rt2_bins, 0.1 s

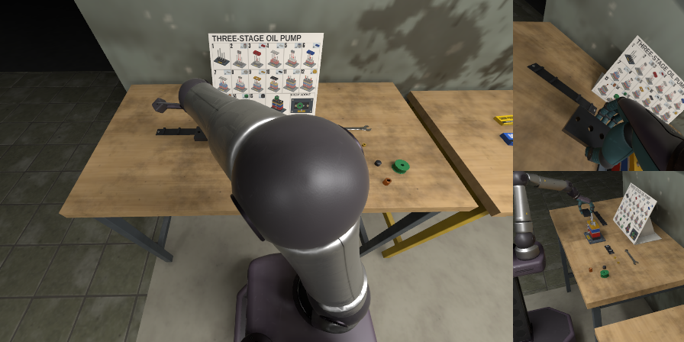R 498 304 121, 1 -1 -100, 100 4 1, 48, tips 15 14 124, 21 77 125, 4 77 126, -13 77 122, -27 72 109. Camera 14 157 594, 57 1 -82, 2 -100 0

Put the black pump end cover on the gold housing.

0 128 116 143 128 128 128 167 128 127 129 128 128 128 128 129 129 128 128 128 128 128 128
